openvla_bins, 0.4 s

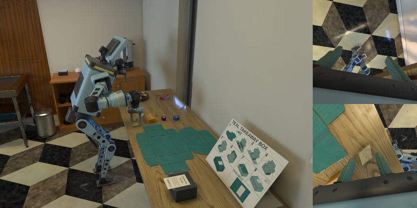R -158 128 1784, 0 92 40, -100 -2 6, 52. L -402 -268 2599, -1 92 40, 94 14 -31, 110. Base. Camera 880, 0 -92 -40

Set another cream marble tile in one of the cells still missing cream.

126 145 137 128 130 129 120 128 128 128 128 128 128 255 128 128 128
